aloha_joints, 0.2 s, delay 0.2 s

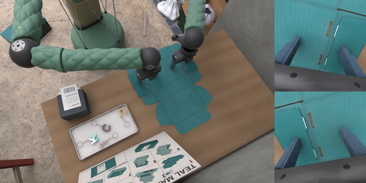R joints 91 32 -89 88 91 -89 65, 871 -98 19, 1 4 -100, 16 99 4, 80. L joints 78 27 -68 82 77 -102 42, 902 94 19, 0 -4 -100, 16 99 -4, 80. Torso joints 446. Base. Camera 1122 -373 849, -25 21 -94, 59 81 2
[1.354, 0.470, -1.188, 1.428, 1.350, -1.784, 0.735, 0.73, 1.587, 0.557, -1.558, 1.531, 1.589, -1.552, 1.130, 0.73, 0.446, 0.000, 0.000, 0.000]

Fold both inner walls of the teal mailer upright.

[1.371, 0.467, -1.168, 1.423, 1.374, -1.807, 0.735, 0.55, 1.602, 0.560, -1.536, 1.531, 1.609, -1.574, 1.129, 0.55, 0.446, 0.000, 0.000, 0.000]
